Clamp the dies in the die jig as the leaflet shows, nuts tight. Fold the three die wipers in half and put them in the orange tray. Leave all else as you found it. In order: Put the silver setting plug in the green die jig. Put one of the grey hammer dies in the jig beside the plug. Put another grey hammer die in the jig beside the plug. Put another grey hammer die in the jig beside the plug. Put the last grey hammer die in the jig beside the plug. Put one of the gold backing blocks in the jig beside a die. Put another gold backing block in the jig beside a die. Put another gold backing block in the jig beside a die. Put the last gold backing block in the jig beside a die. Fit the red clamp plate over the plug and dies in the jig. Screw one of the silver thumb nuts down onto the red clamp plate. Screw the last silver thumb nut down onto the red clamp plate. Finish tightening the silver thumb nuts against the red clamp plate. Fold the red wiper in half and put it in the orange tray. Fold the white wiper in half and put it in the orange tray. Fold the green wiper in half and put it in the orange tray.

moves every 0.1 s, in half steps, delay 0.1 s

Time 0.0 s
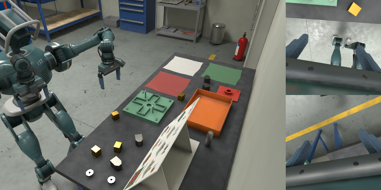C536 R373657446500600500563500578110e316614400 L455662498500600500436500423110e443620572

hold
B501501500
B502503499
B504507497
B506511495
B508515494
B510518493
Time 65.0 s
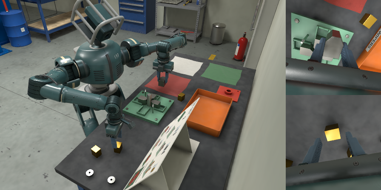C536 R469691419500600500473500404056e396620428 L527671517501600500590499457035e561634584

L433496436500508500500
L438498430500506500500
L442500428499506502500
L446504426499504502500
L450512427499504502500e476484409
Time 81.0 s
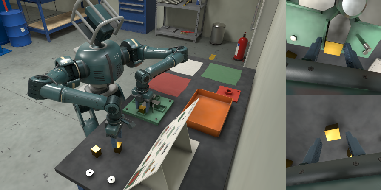C536 R469691419500600500473500404056e396620428 L498696482500600499586500450050e554635532

L500456497
L503428500501498498500
L509416504501494498500
L529428515497484500500
L549454525496472502500
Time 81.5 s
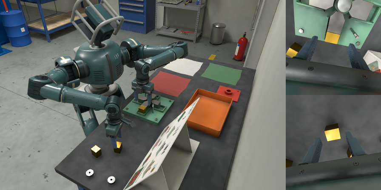C536 R468691419500600501473500404056e396620428 L501679483500600499589499454069e555627536

L561472532496466502500
L565482534499464502500
L567490534497464500500
L572498534497466500500e516504578
L575500534496466499500e514510578
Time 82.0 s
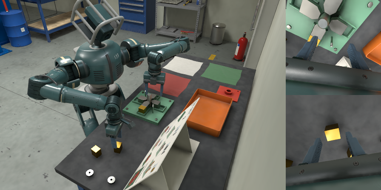C536 R469691419500600501473500404056e396620428 L518675491499600496599500484069e561628556

L576500535496466499500e511516578
L578502536496466499500e506518575
L582502537496466499500
L585500537496466499500
L586500535496466499500
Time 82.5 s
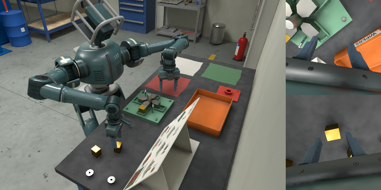C536 R469691419500600500473500404056e396620428 L537675500501600491599500513069e562632572

L588500536496466499500
L589502538497466498500
L589502538497466498500
L592502537495464496500
L595500537495464496500
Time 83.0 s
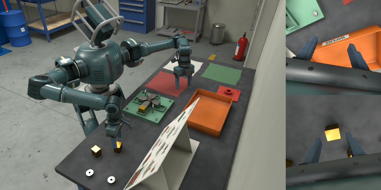C536 R469691419500600501473500404056e396620428 L561675509505599489590500543069e561637587

L595502537495466496500
L593502536495466496500
L595502534496466495500
L596502535496466495500
L597504534496466495500e498496503
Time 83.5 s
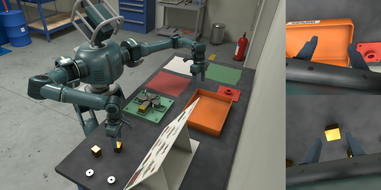C536 R469691420500600500473500404056e396620428 L586675518512598487573500569069e559641595

L596510532498466496500
L595514530498468496500
L593526530499470494500
L594532528498470493500
L591538526498470493500
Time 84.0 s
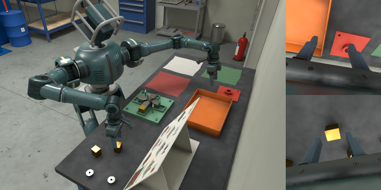C536 R469691420500600500473500404056e396620428 L611680526519598489549500587069e559640594

L587540524499472494500
L580540520499476494500
L570536518498480496500
L552528511498484496500
L535518507500490497500
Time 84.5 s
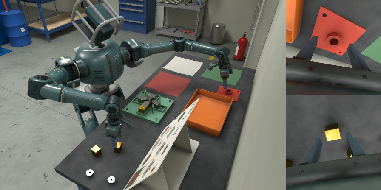C536 R469691420500600500473500404056e396620428 L632689532524597493528500596069e562642586

L519510502
L507504500501498498500
hold
hold
R499508502
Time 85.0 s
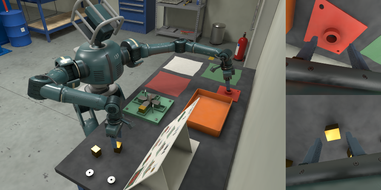C536 R469691420500600500473500404056e396620428 L636691532525597494524500597069e562642582

R500516503
R500526503
R500530503
R499530502
R500528500
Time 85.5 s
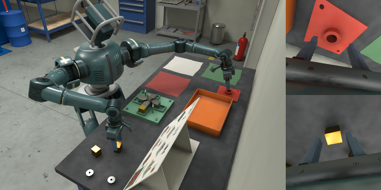C536 R469697420500600500473500404056e397623427 L636691532525597494525500597069e562642582

R500522500
R500514500
hold
R500502500
hold
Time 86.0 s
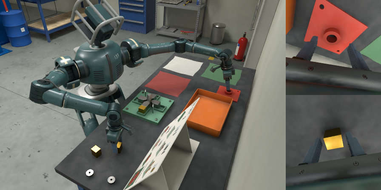C536 R469701420500600500473500404056e397625427 L636691532525597494525500597069e562642582

hold
R500500500498500499460
R500500500498500499460
R500500500500502500460
R498500499500502500460
R500500500500500500500
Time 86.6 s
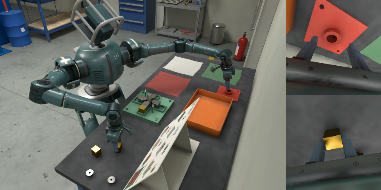C536 R468701420500600500472500404036e397625427 L636691532525597494525500597069e562642582

hold
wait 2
R500482500
R502460501
R508432503500500500500
R516418509500502500500
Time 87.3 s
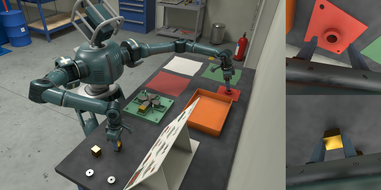C536 R469696420500600500473500404036e396622428 L636691532525597494525500597069e562642582

R535428527500506500500e528462516
R552450547500508500500e550466517 L500500500
R563470560500510500500e561476519
R564478564500510500500e563484520
R563484563500510500500e563486523
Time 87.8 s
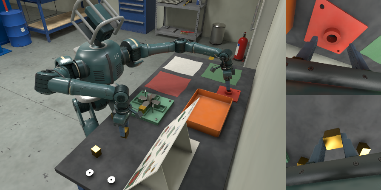C536 R479682429500600500468500405036e405615431 L636691532525597494525500597069e562642582

R563486566500508500500e563486526
R562490567500508500500e565490527
R562494567501508498500e563492530
R561496569500510497500
R561496569498510499500
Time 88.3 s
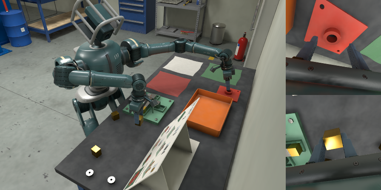C536 R495680446499600501460500408036e422612438 L636691532525597494525500597069e562642582

R560496570500510500500
R560498570501510498500
R558498572501508498500
R556498572500506500500
R552500574500506500500
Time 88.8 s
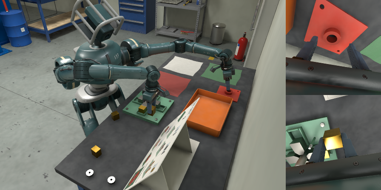C536 R511679464500600501452500412036e439613448 L636691532525597494525500597069e562642582

R550500576
R546506578
R542514574
R531530556
R519542534
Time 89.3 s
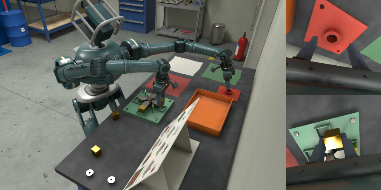C536 R524681484499600501450500414036e453617462 L636691532525597494525500597069e562642582

R508542516
R501532506
R499516502
R500504500
hold
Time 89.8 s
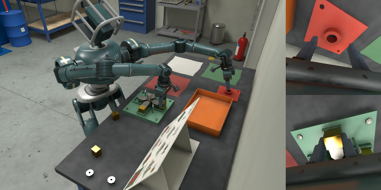C536 R527691488499600501450500414036e457621465 L636691532525597494525500597069e562642582

hold
R498498499498500499500
R496498502
R494498505498498499500
R494500508
R492502507
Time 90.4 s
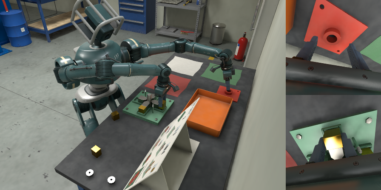C536 R526691489500600500450500413036e457621465 L636691532525597494525500597069e562642582

R494504505
R496504502
R498506503
R499506502
R499506502
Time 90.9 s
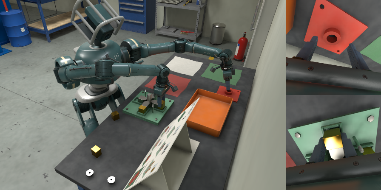C536 R525693490500600499450500413036e457621464 L636691532525597494525500597069e562642582

R500508500
R500508500
R500506500
R500504500
R500504500
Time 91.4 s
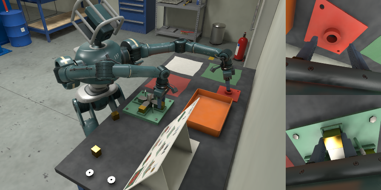C536 R525695490500600500450500413036e457622464 L636691532525597494525500597069e562642582

R500504500
R500504500
R500506500
R500508500
R500498500
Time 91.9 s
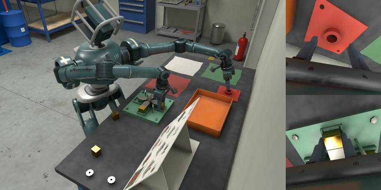C536 R525696490500600500450500413036e457623464 L636691532525597494525500597069e562642582

hold
hold
hold
hold
hold
R500500500500500500515
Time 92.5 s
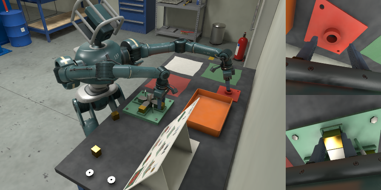C536 R525696490500600500450500413036e457622464 L636691532525597494525500597069e562642582

hold
hold
hold
hold
hold
R500480500500500500505
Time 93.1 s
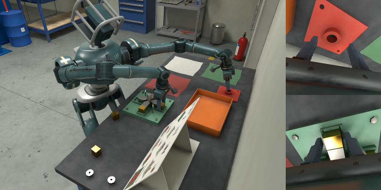C536 R525696490500600500450500413051e457622464 L636691532525597494525500597069e562642582

R501456498
R498430493
R488420483502496501500
R467436460502484501500
R446462436500472500500
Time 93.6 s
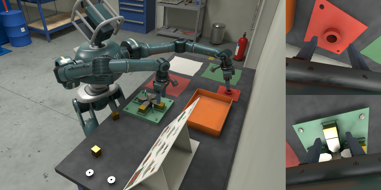C536 R523681488500600500453500412056e454617464 L636691532525597494525500597069e562642582

R435482423500468500500
R432490424502466501500
R431496425500466503500
R432500428499466502500
R431502432499464502500
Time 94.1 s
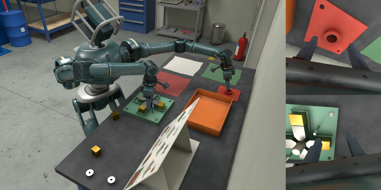C536 R504677467501600500484500401056e433613444 L636691532525597494525500597069e562642582

R430502437499464502500
R430502440500466503500e427504460
R430504440500464503500e427506464
R432504441500464500500e426508469
R432504444500464500500
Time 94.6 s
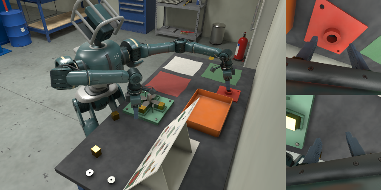C536 R488678452500600500514500401056e417614435 L636691532525597494525500597069e562642582

R432504444499466502500
R429506444500466503500
R429508441500464503500
R429508441500464500500
R429510438499464502500
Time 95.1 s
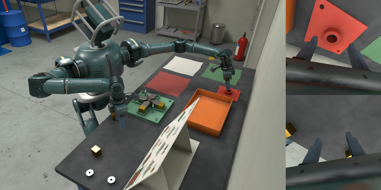C536 R467680436501600500548500412056e393620428 L636691532525597494525500597069e562642582

R426512436499464502500
R427516434499466502500e426520502
R428520433500468500500
R439530441500474500500
R451542453500480503500
